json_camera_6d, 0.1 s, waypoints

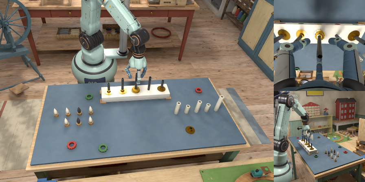R -1 -72 1187, -6 73 69, 93 28 -22, 58, tips 0 -37 146, 33 18 147, -32 18 147. Base. Camera 913, 6 -72 -69
{"arm": {"position": [-0.001, -0.072, 1.187], "rotation": [0.351, -0.628, 0.694, 0.935, 0.280, -0.219], "gripper": 0.058, "thumb": [0.000, -0.037, 0.146], "index": [0.033, 0.018, 0.147], "middle": [-0.032, 0.018, 0.147]}, "base": [0.000, 0.000, 0.000]}

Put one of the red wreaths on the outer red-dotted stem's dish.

{"arm": {"position": [-0.004, -0.110, 1.142], "rotation": [0.365, -0.623, 0.691, 0.929, 0.293, -0.227], "gripper": 0.058, "thumb": [0.000, -0.038, 0.146], "index": [0.032, 0.018, 0.147], "middle": [-0.032, 0.018, 0.147]}, "base": [0.000, 0.000, 0.000]}
